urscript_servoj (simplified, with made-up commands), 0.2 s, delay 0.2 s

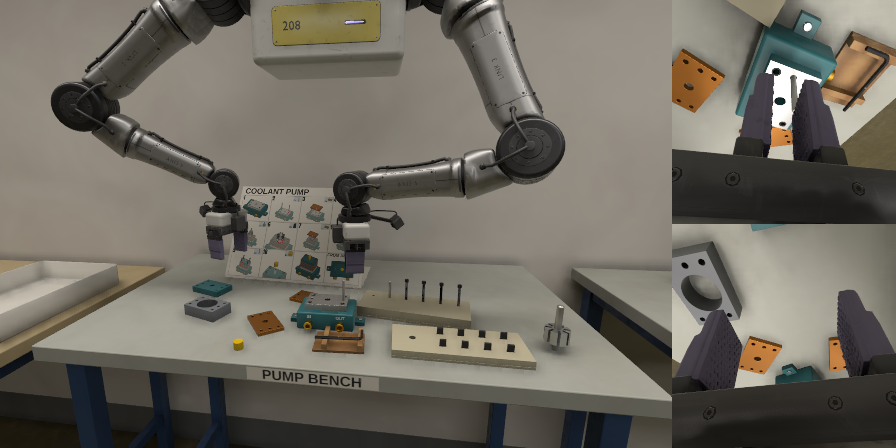R joints 14 56 -119 119 -11 -63 42, -20 -276 988, 0 0 -100, -94 35 0, 72. L joints 21 24 -110 112 12 -83 29, 71 55 988, 0 0 -100, 98 21 0, 18. Torso joints 708. Base. Camera 817 111 1240, -97 -13 -21, -13 99 -1
right: servoj([0.2522, 0.9814, -2.0750, 2.0785, -0.1959, -1.0929, 0.7277])
right: rq_move(60)
left: servoj([0.3727, 0.4251, -1.9237, 1.9608, 0.2112, -1.4443, 0.5081])
left: rq_move(207)
set_torso([0.708])
set_base([0.000, 0.000, 0.0000])

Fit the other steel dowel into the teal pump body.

right: servoj([0.2530, 0.9818, -2.0750, 2.0789, -0.1953, -1.0934, 0.7272])
left: servoj([0.3143, 0.5539, -2.0578, 1.9647, 0.0367, -1.3390, 0.5207])
set_base([0.000, 0.000, -0.0002])
